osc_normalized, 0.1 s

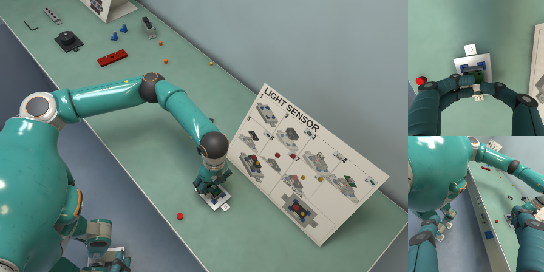R 299 -229 258, -15 85 -51, 85 37 37, 126, tips 0 -75 146, 12 74 147, -12 74 147. L 569 70 49, 0 -1 -100, 90 43 0, 7, tips 0 14 130, 12 -9 130, -12 -11 131. Base. Camera 517 -367 956, 3 57 -82, 100 -5 0

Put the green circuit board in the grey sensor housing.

[0.000, 0.000, 0.000, 0.000, 0.000, 0.000, -1.00, 0.000, 0.000, 0.000, 0.000, 0.000, 0.000, 0.000, 0.000, 0.000, -0.001, -0.005, 0.000, 0.029, 0.026, 0.000, 0.91, 0.000, 0.000, 0.000, 0.000, 0.000, 0.000, 0.000, 0.000, 0.000, 0.000, 0.000, 0.000]
